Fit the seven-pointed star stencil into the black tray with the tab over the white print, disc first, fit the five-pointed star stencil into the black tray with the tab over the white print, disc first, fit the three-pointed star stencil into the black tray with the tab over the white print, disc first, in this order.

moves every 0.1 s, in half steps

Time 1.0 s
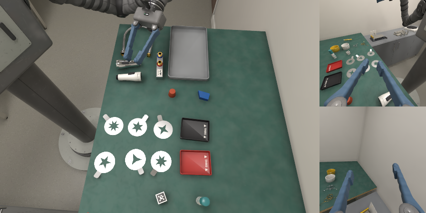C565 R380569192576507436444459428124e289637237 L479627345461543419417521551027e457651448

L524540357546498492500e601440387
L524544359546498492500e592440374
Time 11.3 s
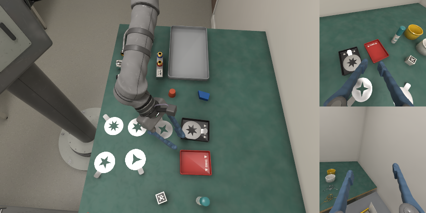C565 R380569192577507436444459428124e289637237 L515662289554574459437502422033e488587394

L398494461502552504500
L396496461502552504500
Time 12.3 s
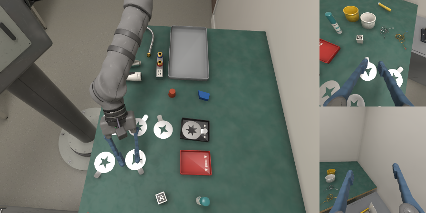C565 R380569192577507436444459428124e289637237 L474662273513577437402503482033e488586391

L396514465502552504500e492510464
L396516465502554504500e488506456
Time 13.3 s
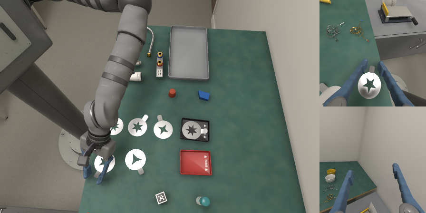C565 R380569192577507436444459428124e289637237 L445672262475578442408500540033e484593375

L498506500500504500500
hold
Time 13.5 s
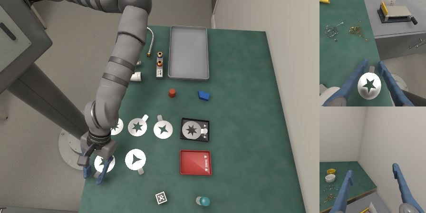C565 R380569192577507436444459428124e289637237 L445673262474578442409500541033e484594375

L500502500
hold
hold
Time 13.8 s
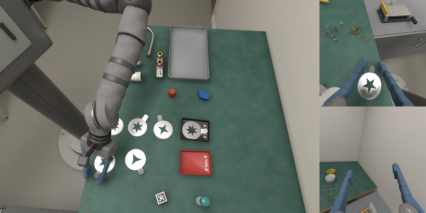C565 R380569192577507436444459428124e289637237 L445673262474578443409500541033e484594374

L500510500
L500518500
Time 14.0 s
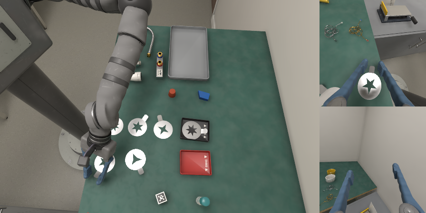C565 R380569192577507436444459428124e289637237 L445673262474578443409500541033e484594374

L500520500
L500516500
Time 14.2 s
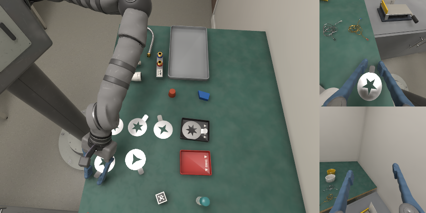C565 R380569192577507436444459428124e289637237 L445675262474578443409500541033e483595374

hold
L500504500
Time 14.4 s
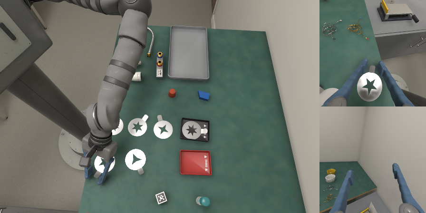C565 R380569192577507436444459428124e289637237 L445676262474578443409500541033e483596374

hold
L500500500500500500478
hold
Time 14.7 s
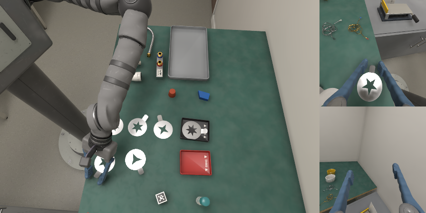C565 R380569192577507436444459428124e289637237 L445676262474578443409500541033e483596374

L500500500
hold
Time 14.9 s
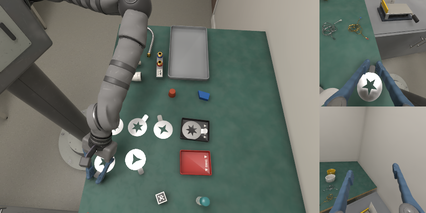C565 R380569192577507436444459428124e289637237 L445676262474578443409500541017e483596374

hold
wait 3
L504486502500498500500
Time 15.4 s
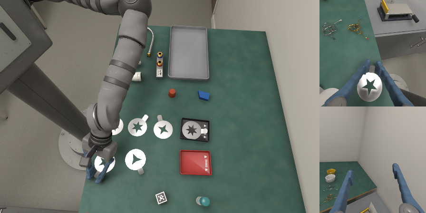C565 R380569192577507436444459428124e289637237 L445676262474578443409500541017e483596374

L512470505500496500500
L535452512500488500500
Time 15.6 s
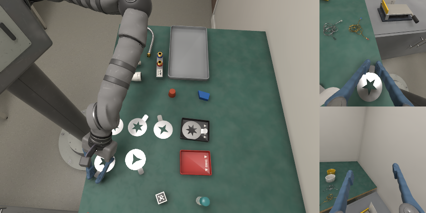C565 R380569192577507436444459428124e289637237 L445674262475578442408500540017e484595375

L555444520500478500500
L575446525500466500500
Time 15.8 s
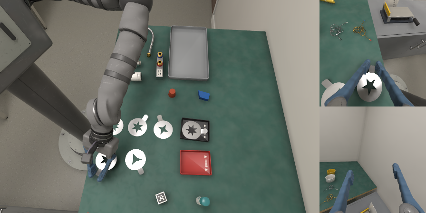C565 R380569192577507436444459428124e289637237 L449670263477578441407500536017e485592377

L589452530500458500500
L598462534500452498500
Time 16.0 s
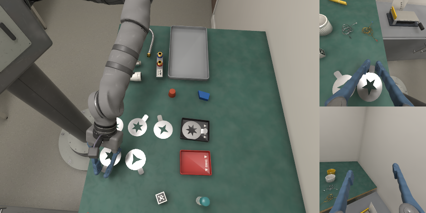C565 R380569192577507436444459428124e289637237 L455666266484578439403500526017e486588382

L602470535498450498500
L604474535498448498500
